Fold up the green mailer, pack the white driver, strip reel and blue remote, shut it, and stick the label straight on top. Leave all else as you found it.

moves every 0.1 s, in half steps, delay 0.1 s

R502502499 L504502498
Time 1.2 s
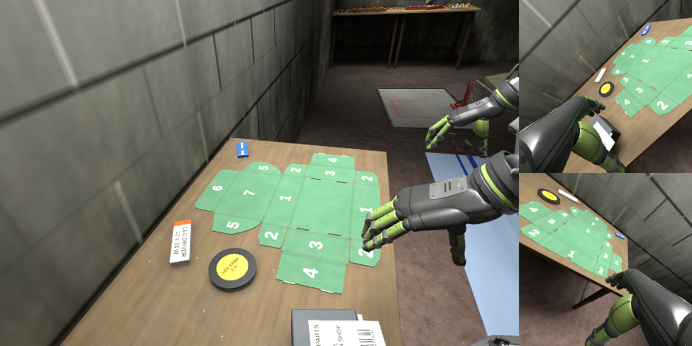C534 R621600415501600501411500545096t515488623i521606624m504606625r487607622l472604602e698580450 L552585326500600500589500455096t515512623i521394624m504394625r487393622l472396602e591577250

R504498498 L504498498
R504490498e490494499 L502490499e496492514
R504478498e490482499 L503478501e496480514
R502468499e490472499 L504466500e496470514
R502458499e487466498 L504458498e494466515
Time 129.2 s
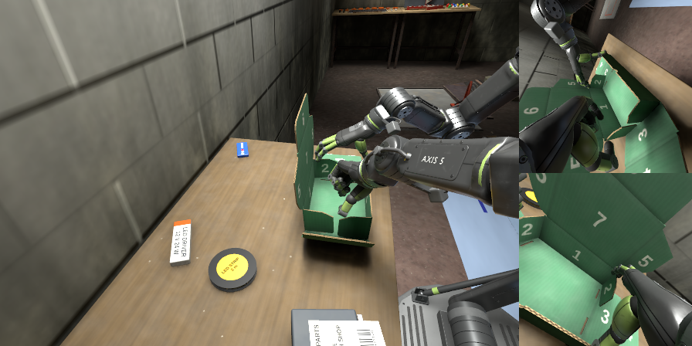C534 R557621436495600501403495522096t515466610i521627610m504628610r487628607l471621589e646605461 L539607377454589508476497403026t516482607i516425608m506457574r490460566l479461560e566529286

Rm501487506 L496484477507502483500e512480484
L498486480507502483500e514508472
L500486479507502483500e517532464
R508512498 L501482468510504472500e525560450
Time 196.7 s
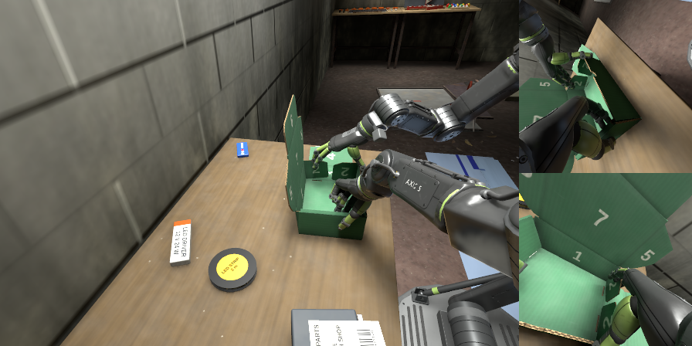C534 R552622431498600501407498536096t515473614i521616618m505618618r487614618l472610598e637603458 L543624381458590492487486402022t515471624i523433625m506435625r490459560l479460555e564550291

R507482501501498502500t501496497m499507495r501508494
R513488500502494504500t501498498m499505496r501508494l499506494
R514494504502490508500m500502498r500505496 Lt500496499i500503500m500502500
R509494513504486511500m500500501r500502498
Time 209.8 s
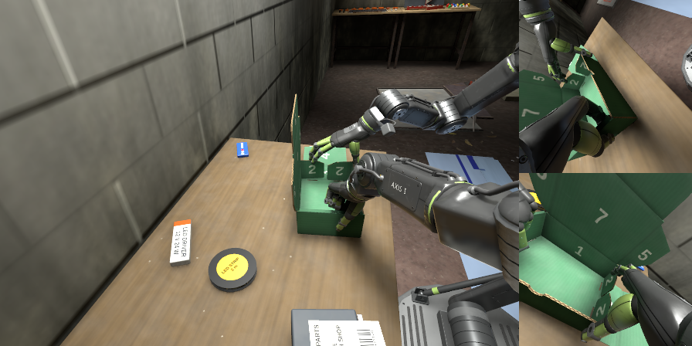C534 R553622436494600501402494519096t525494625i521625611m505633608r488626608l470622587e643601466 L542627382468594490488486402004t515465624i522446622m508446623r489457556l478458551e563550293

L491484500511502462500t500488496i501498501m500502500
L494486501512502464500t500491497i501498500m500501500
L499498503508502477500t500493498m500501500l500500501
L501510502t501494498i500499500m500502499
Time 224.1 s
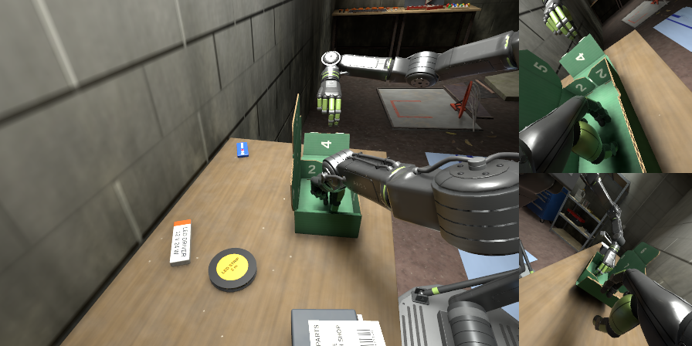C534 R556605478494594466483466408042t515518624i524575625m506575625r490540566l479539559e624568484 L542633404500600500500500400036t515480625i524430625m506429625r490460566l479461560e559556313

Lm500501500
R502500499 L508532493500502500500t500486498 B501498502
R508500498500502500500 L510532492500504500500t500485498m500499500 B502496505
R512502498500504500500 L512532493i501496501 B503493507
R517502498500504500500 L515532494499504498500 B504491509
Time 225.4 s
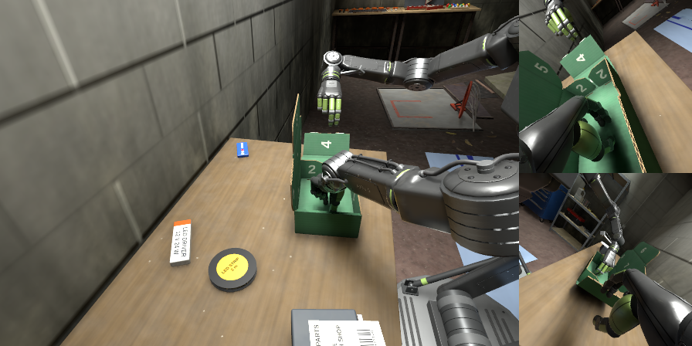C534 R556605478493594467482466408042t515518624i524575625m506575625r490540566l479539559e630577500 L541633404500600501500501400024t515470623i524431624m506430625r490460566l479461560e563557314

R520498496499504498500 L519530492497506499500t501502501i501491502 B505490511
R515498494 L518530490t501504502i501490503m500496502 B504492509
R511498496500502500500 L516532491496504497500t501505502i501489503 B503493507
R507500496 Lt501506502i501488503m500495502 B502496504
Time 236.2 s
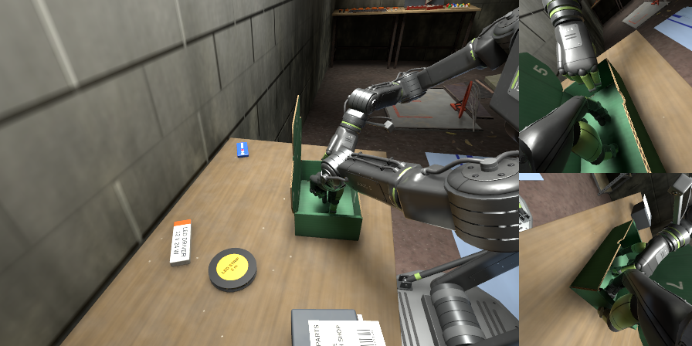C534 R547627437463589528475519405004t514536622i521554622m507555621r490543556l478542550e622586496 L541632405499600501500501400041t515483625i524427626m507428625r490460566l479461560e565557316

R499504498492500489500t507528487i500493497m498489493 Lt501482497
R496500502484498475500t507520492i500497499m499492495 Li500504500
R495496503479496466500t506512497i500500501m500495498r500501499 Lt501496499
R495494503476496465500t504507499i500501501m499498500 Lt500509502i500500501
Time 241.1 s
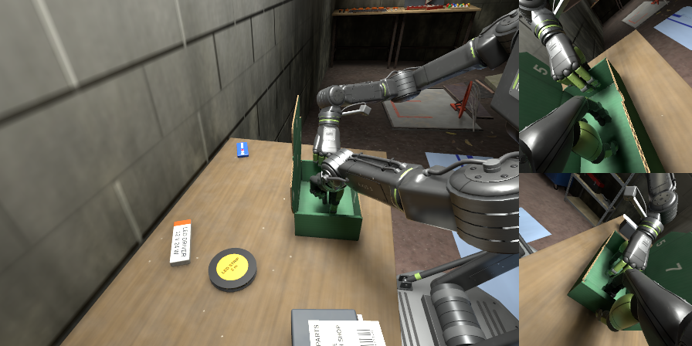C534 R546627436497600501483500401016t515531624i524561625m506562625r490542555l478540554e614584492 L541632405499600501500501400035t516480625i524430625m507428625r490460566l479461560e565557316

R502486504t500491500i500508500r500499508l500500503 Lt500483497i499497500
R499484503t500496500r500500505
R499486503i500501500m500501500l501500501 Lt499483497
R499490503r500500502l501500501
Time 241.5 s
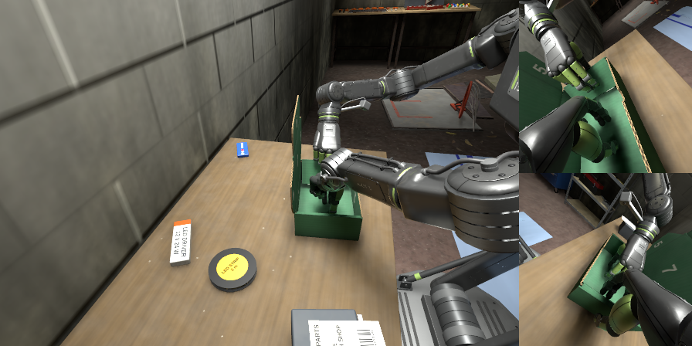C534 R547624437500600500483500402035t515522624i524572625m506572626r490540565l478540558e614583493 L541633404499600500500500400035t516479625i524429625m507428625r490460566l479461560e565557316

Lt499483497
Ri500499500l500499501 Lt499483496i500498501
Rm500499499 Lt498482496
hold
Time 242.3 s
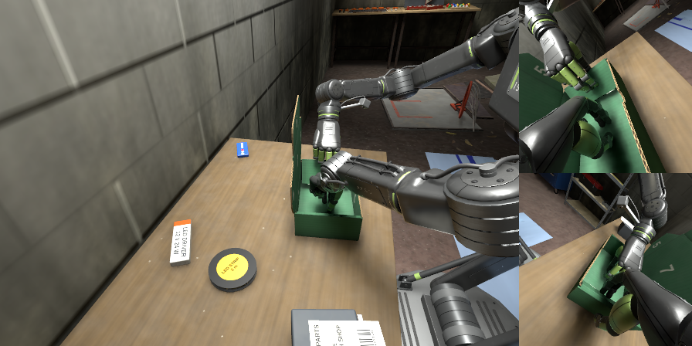C534 R547623437500600500482500402035t515522624i524573626m507572625r490540566l478539559e614582493 L541633406499600504500504400016t514463621i523434624m506432624r490460566l479461560e565559315

R500500500504500503500t500505500m499500500 Lt501516504i501488503m500495502
R502502495510500510500m499501500 Lt501519504i501486503m500495502
R504506491515500519500 Lt501521504i501486503
R504510491516502521500t500504500 Lt501521503i501486502
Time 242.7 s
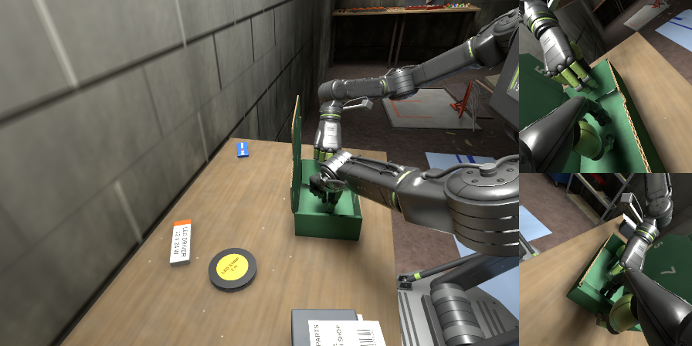C534 R547623436494600505482504402031t515526624i524572626m506573625r490540566l478539559e614582494 L541633406499600504500504400023t515468622i523432625m506428625r490460566l479461560e565559315

R504512495518502520500t500504500 Lt501521503i501487502
R505512497518502520500t500499500 Lt501521502i501488501
R505512497518504520500t501512496i499492498m500494498r500500499 Lt502520502
R504510498516504521500t503529488i498483495m500485495r500500497l501500498 Lt502518501i501493500m500502499
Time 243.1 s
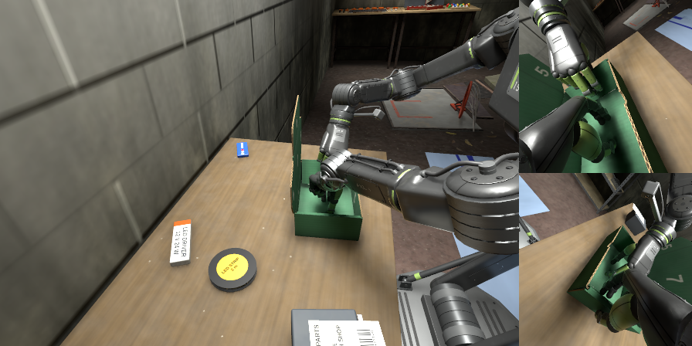C534 R547626436479596518479514403029t515528624i524571626m506573625r490540566l478539559e617583495 L540632406499600503500503400037t514477624i524424626m506426626r490460566l479461560e565558316

R504510498513504520500 Lt502516501i500496500
R504510495508502519500t503525490i499487497m500490497r500500497l501500497 Li500499500
R504508491503498514500t503523490m500495499r500500497 Lt502511501i500501500m500501500
R501506490501498506500t504523490i499492498m499495499l500500498 Lt502508501i500501500
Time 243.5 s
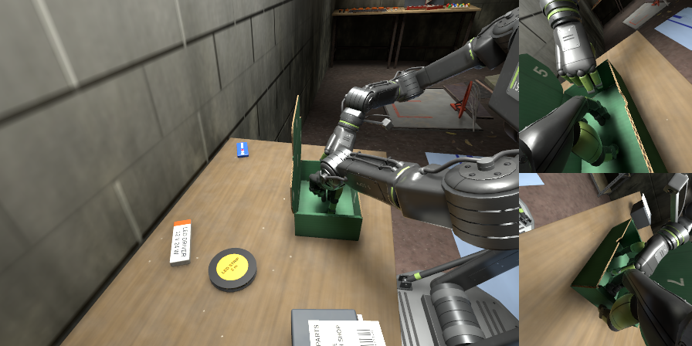C534 R547627438466590528474519405005t515539621i523559623m506560621r490540563l479539557e621585497 L541632407498600502500502400045t515485624i524422626m506428625r490460566l479461560e565558316

Rt504525489i499491497m499493498r500500497l500500498 Lt502505501i500503500
R501506493t505527488i499489497m499491497l500501498 Lt502501501i500504500
Rt505529486i499488496m500490496r500501498l500501498 Lt501498501i500505500
Rt505530485i498486495m500489495 Lt501495501i500505500
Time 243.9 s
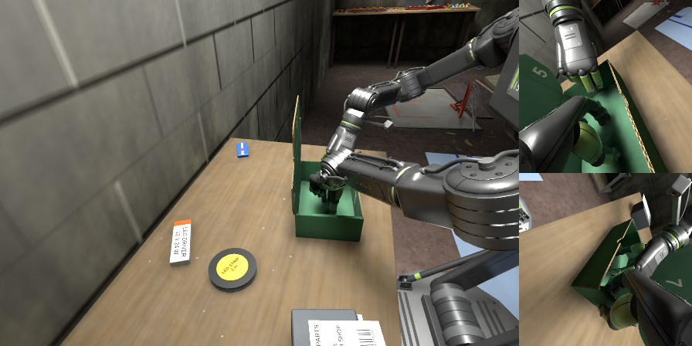C534 R547627437464589528474519405004t514540622i523559624m505559622r491540560l479540554e622585497 L541632406499600502500502400048t516489625i524424626m506428625r490460566l479461560e565558316

R500508496t505531484m500488495r499501498l500501498 Lt500493501i500504500
Rt506532483m499487494r499501498 Lt500491501i500503500
Rt506533482i498485494 Lt500489500
R498506496496498493500t506532483i498486495r500501499l500501499 Lt500487499i500503499
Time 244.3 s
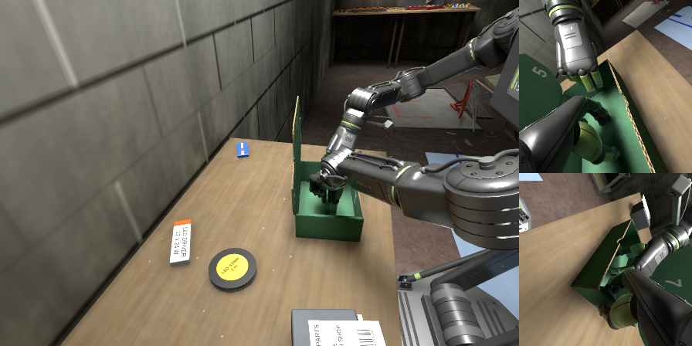C534 R547627437464589528474519405004t514540622i523558624m505559622r490541558l478541552e622585497 L541632406499600501500501400045t516488626i524427626m506428625r490460566l479461560e564557316

R495504496489494479500t505528486i498488496m500489495r500501499 Lt500486499
R494500494481492469500t505525488i498490496m500491495 Lt500484498
R493500495476494465500t504523490i498491497m501492496r500501499 Lt500483498
R492502498475496463500t504522491i498492497m500493497 Lt500483497i500499500
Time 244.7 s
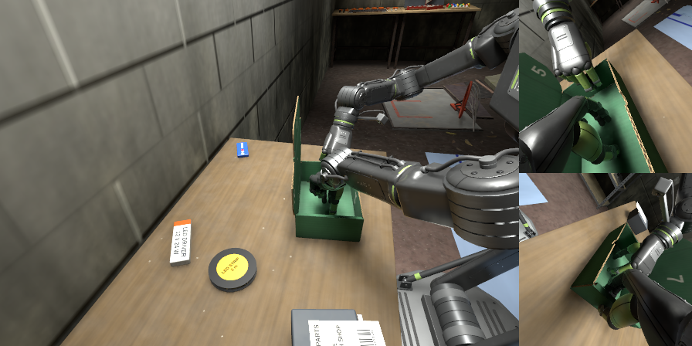C534 R547627437477596517480513403004t515539622i523558624m505558622r490542557l478542551e619584496 L541633405499600500500500400042t515486625i524430625m506428625r490460566l479461560e564557316

R492504498474496464500t503521491m500494497 Lt500481497
R494508497477498471500i499493497 Lt500480497
R495516496489498483500t503521491i500494497 Lt500479497i499499501
R496524497i500496498m500496498 Lt500478496
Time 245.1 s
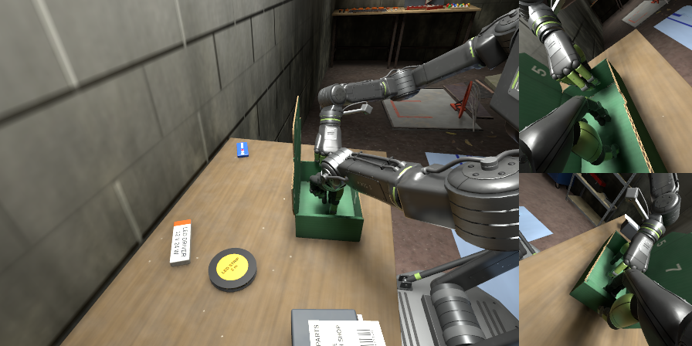C534 R547626436497600502484501401004t514537623i522556624m505556621r490544555l478542551e614583493 L541633405498600500500500400041t515484625i524428625m506428625r490460566l479461560e564557316

R496530497i499494498m500498500 Lt501477496
R496534497i499495498
R497538499496502493500 Lt501499500i501497501
R497540499 Lt499512503i502495502
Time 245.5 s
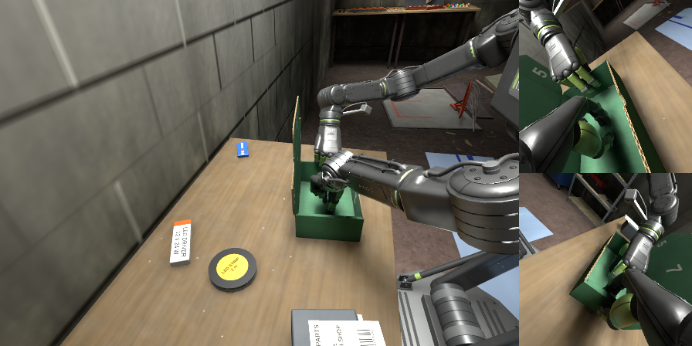C534 R547627436496600502485501401005t515536623i523555623m506556621r490543555l478542551e614583493 L541633406498600503500503400017t516463621i522433624m506430625r490460566l479461560e565558316

R498540501 Lt499514503i502494502
Lt499515503i502493502m500498501
R498538501 Lt499516503i502492502
Lt499518503i502491502
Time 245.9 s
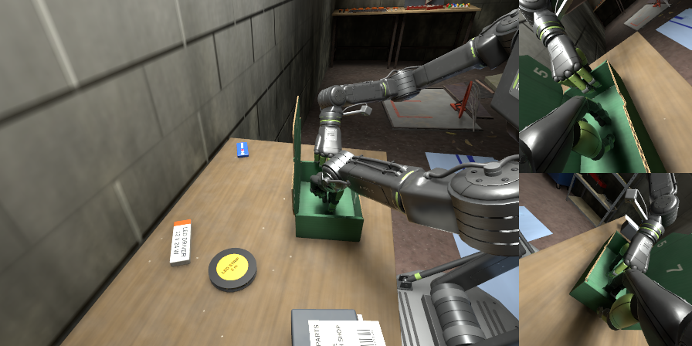C534 R547627436495600501485501401005t515535623i523555623m506556621r490543554l478542551e614583493 L541633406498600504500504400021t516467622i523433625m506429625r490460566l479461560e565559316

Lt499518502i502490501
Lt499519502m500499500
Rt503521492i499497499m500501500 Lt499518502i502491501
R498542501t502519493i500498499 Lt500518502
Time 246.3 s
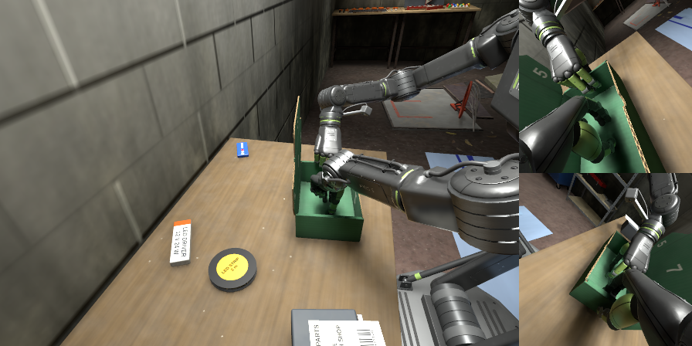C534 R547627436495600502485501401005t515535624i523555623m506556621r490543554l478542551e614583493 L541633406498600503500503400031t515474623i524428625m506428625r490460566l479461560e565559316

R498544501t502518494i500499500m500502501 Li501494501
R498546501t502517494 Lt501515502m500501500
hold
Rt502517494m500501500 Li500497501
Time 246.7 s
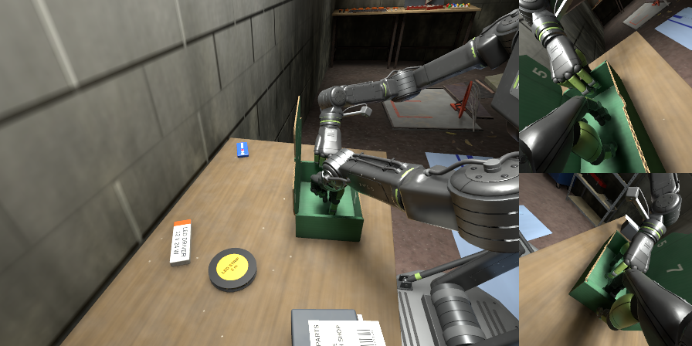C534 R547628436495600501485501401007t515534624i523555623m506557622r490543553l478542551e614583492 L541632406498600502500502400039t514481624i525425626m506428625r490460566l479461560e565558316

R499544503i500501500
Rt501517495 Lt501508502i499500500
hold
Rt501517495 Lt501505501i499501500
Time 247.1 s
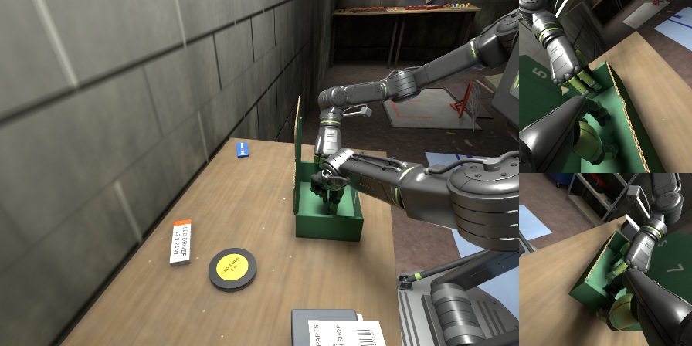C534 R546628435494600501485501401009t515533624i523555623m506558622r490543553l478542551e614583492 L541632406498600502500502400042t515484625i524425626m506429625r490460566l479461560e565558316

Lt501504501i500503500
Lt501503500i500504499
Lt501501500
Rm500501501 Lt501501500
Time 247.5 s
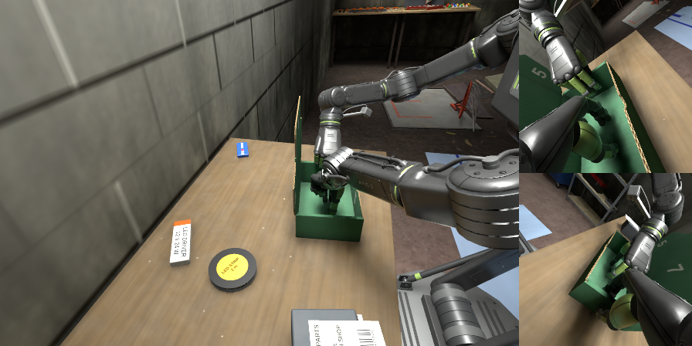C534 R546628435494600501485501401009t515533624i523556623m506558622r490543553l478542551e614584492 L541632406498600501500501400040t515483625i524428626m506429625r490460566l479461560e564558317

Lt501500500
Lt501499500
Lt501498500
hold
Lt501497500
hold
Lt501496501
hold
Lt501495501
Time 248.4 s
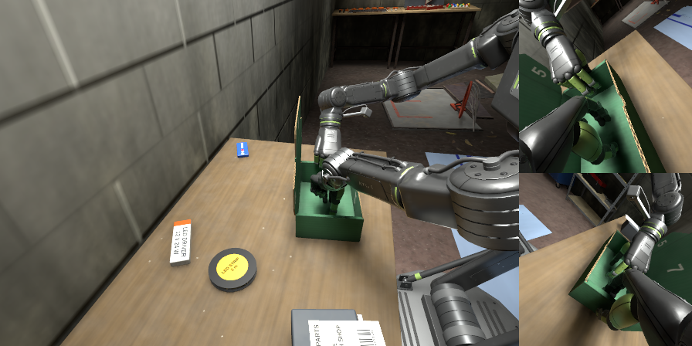C534 R546628435495600501485501401010t515533624i523556623m506559623r490543553l478542551e614584492 L541632406498600501500501400038t515481625i524428625m506429625r490460566l479461560e564558317

Lt501495500
Lt500495500
Lt500494499
R500536504t501516495r500500502
R500520504t501508497i500505501m500504501r500499505l500500501
R500504504t500496500i501512502m501509502r500498510l501498506 Lt500494499
R499492503t500490500i501515502m501512502r500498509l501498507 Lt500493500
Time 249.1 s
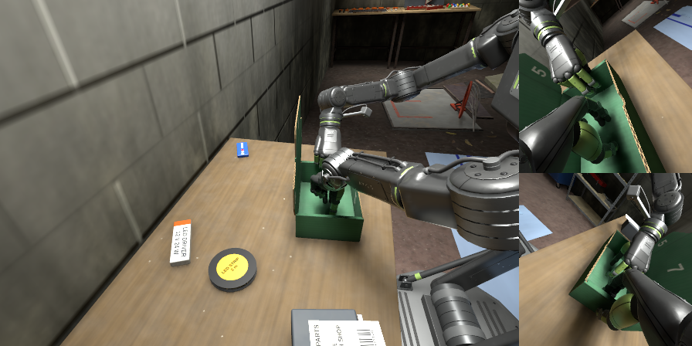C534 R547628435496600502484501401010t515533624i523556623m506560623r490543553l478542551e614583492 L541633405498600501500500400036t515480624i524429625m506429625r490460566l479461560e564558316

R499484503t500488500l501498506
R500480500t500491500r499499504l500499504 Lt499492500m500499500
R499480498t500497500r499500503l500500502 Lt498491499i499500501
R499486498499500498500r500500502 Lt497491499
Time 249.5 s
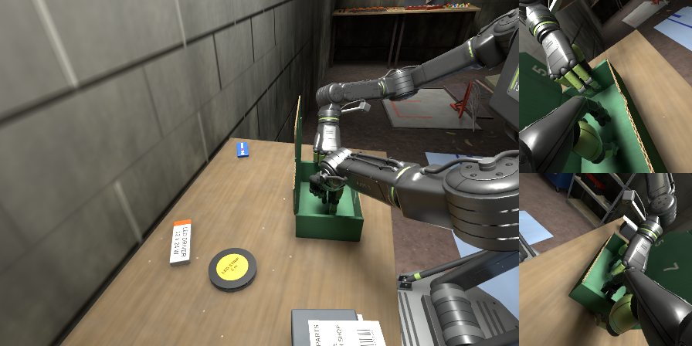C534 R547625436499600501484500401034t515522624i524571625m507571625r490541562l479539559e613582493 L541633405499600500500500400036t517480625i524429625m506429625r490460566l479461560e564557316

Rr500500502
R498498501r500500502 Lt497490499
Lt497489499i500499500
Rr500500501
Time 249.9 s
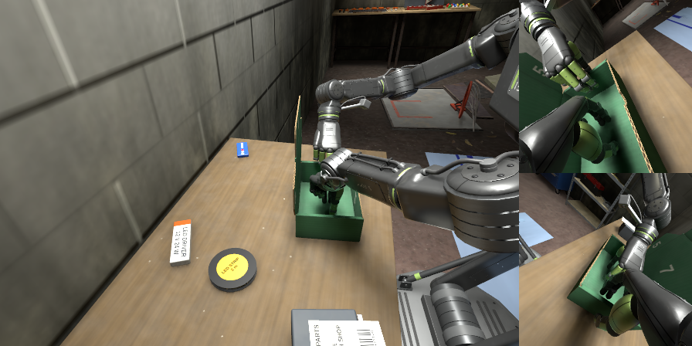C534 R547623436500600500484500401034t515522624i524571625m507572625r490540565l478539560e613582493 L541632405499600501500501400037t517480625i523429626m506428625r490460566l479461560e565557316

Lt496489498
Lt496489498
Lt496488498
hold
Lt495488498i501499500
R499502503 Lt495487498
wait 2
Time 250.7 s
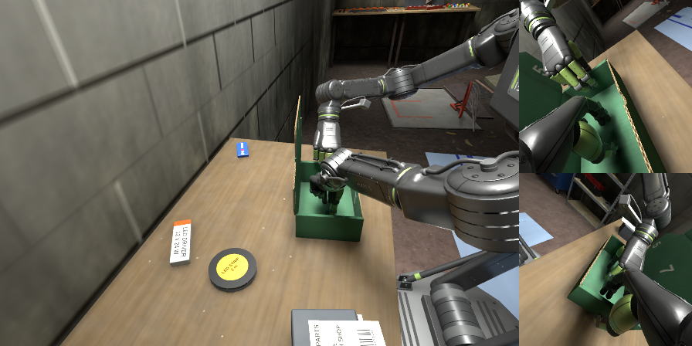C534 R547623436500600500484500401034t515522624i524571625m507572625r490540566l478539560e613582493 L541633405499600501500501400036t516479624i524428625m506428625r490460566l479461560e565557316

R496474500 L506482499t494487498
R494448501 L506436499i500500501e497462481
R507432512 L499398498t501502500i500501500e497446474
R527430529 L506392485503502501500t504509501e502448470
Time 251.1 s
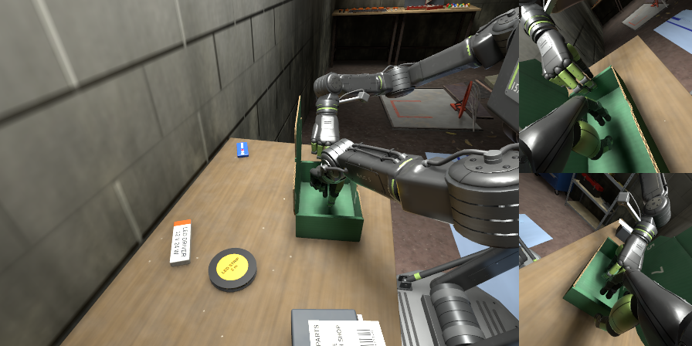C534 R545618436500600500484500401034t515522624i524571625m507572625r490540566l478539560e612580494 L541627405500600501500501400025t511468623i524427626m506428625r490460566l479461560e564554314

R544440547 L511410466500506500500t504510502e508456461
R557454558500502500500 L509430445500508500500e518468449
R565468565499506498500 L507450421499512498500e526482440
R569476565499512498500 L509462404499514498500e537488430
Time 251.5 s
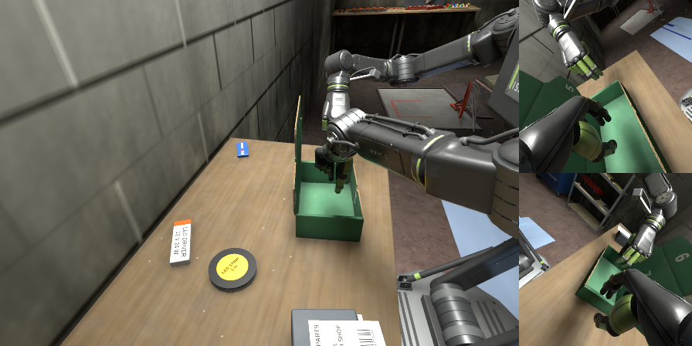C534 R554605446499600500483500401034t515522624i524571625m507572625r490540566l478539560e619574503 L542608398499600501496501400034t515477624i524429625m506428625r490460566l479461560e566544305

R573484563499514498500 L510474397
R577484563500514500500 L505474392499498498500
R577486563500514500500e600446550 L503480393497482499500
R578488564501514497500e606426547 L501482393497468499500
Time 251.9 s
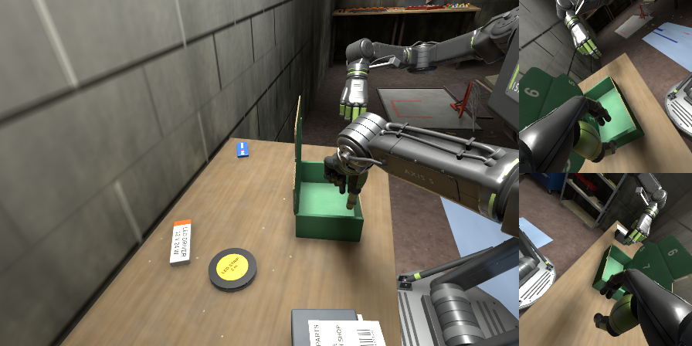C534 R572600461499600500472500404034t515522624i524571625m507572625r490540566l478539560e639568516 L543600373500600501493501400034t515478625i524429625m506428625r490460566l479461560e576541288

R578488564499516498500 L500486391499458498500
R578488564500516500500 L497488390499454498500
R578488564500514500500 L495488391500452500500
R578488564502514499500 L495486391500452500500
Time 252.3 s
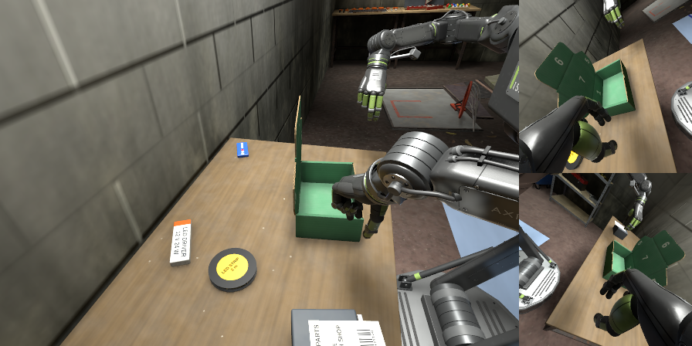C534 R589598475499600500461500408034t515522624i524571625m507572625r490540566l478539560e663546524 L542597349500600500525500403034t515478625i524429625m506428625r490460566l479461560e594539272

R577486565502516499500 L498486392500452500500
R574486564500516500500 L497488399500456500500
R570486562500514500500 L499492439499474498500
R564488554500512500500 L499498482497492499500
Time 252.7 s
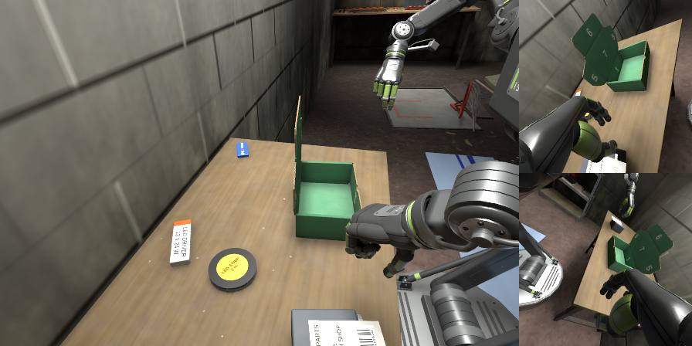C534 R606595489499600500451500413034t515522624i524571625m507572625r490540566l478539560e679513518 L541595327500600501556501417034t515478625i524429625m506428625r490460566l479461560e612538262

R543494538499508498500
R522498520 L499500503500500500500
R508500507
R503498501502500499500
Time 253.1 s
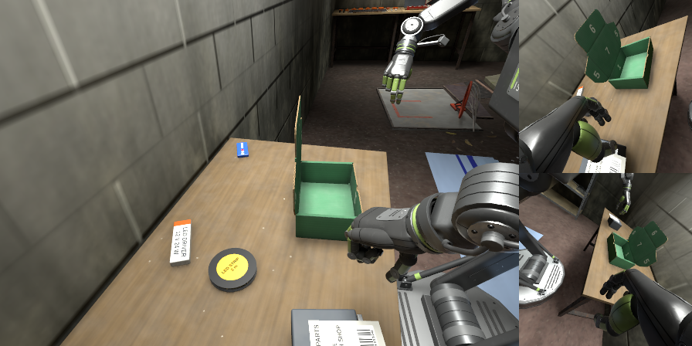C534 R614594496500600500447499415034t515522624i524571625m507572625r490540566l478539560e687507513 L541595326500600500557500418034t515478625i524429625m506428625r490460566l479461560e613538262

hold
hold
R500500500
hold
Lt500502500i500497500
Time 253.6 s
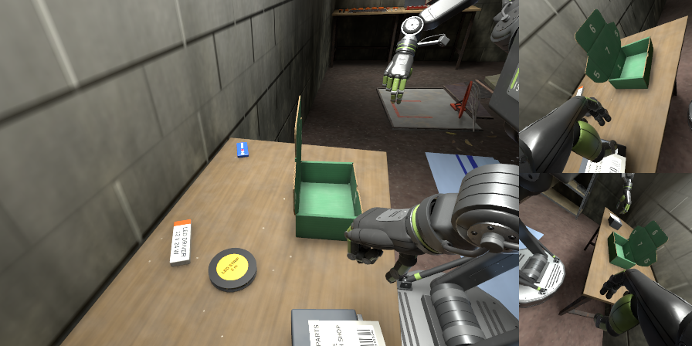C534 R615594496500600500447500415034t515522624i524571625m507572625r490540566l478539560e687507512 L541595326500600500557500418034t515478625i524429625m506428625r490460566l479461560e613538262

Lt500515501i500481499m500490500r500501505l500500501
Lt499535497i499463494m500474498r498491529l500500515
Lt500548488i497455488m499457492r496456547l497481540
Lt499542484i497462485m498454485r496421537l492439539
Lt499527484i498475486r498422513l488417510
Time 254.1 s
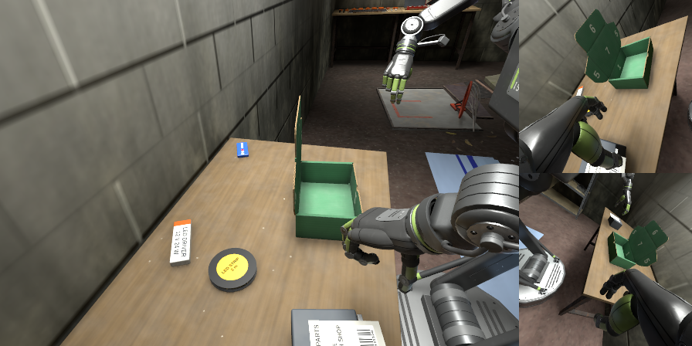C534 R615594496500600500447500415034t515522624i524571625m507572625r490540566l478539560e687507512 L541595326500600500557500418094t514508623i523395621m506404624r489452595l479461577e613538262

Lt501512491r501448492l493435489
Lt501505495m499493495l498469482
Li500499499r501491494l501490490
Lt500501498l501495494 B503502498
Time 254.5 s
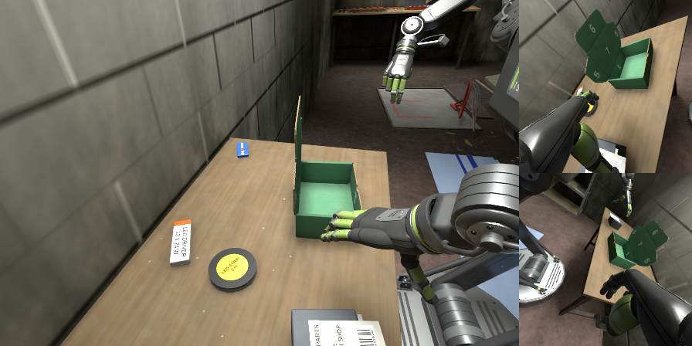C534 R615594496500600500447500415034t515522624i524571625m507572625r490540566l478539560e687507512 L541595326500600500557500418096t515536608i521370607m504372610r487373607l469379589e613538262

B511508492
B523516485
B535523478
B544528472
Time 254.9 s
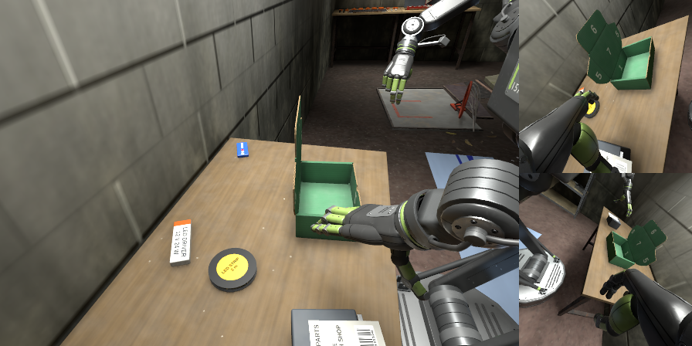C534 R613594495499600500445500417034t515522624i524571625m507572625r490540566l478539560e685507509 L536594327499600500555500417096t515536606i521370607m504370608r487369604l469375583e605538261

B548531469
B549532468
B546529470
B540526473
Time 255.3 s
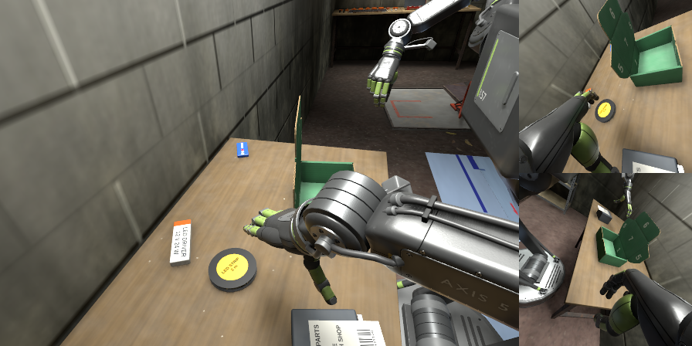C534 R598594489500600500437501422034t515522624i524571625m507572625r490540566l478539560e673507498 L505595329501600500547500412096t515536606i521370607m504370608r487369604l469375583e571538257

B531521479
B520514486
R507498501 B509505494
hold
